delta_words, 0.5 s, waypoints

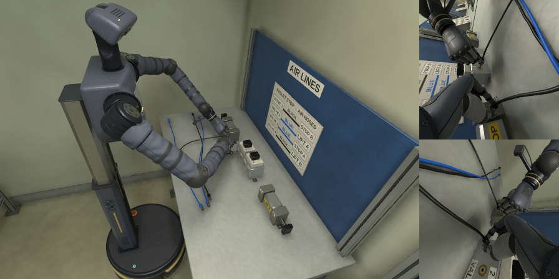R 155 939 1006, 56 81 19, -32 0 95, 3, tips 15 34 124, 17 59 125, 6 45 63, -10 43 56, -22 42 50. L 126 941 1155, 54 81 22, -38 1 92, 6, tips 12 -25 125, 17 -47 124, 6 -45 62, -10 -43 56, -22 -42 51. Base. Camera 1854, 2 64 76, 100 -3 0

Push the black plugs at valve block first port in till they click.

R right 10 down 5 away 1 cw 2 tipright 1 close 3t506531486i505471486m500500500r500500500l501499501 L right 7 down 1 away 3 tipaway 0 close 6t507461485i507531481m500500500r500500500l500500500 B500500500
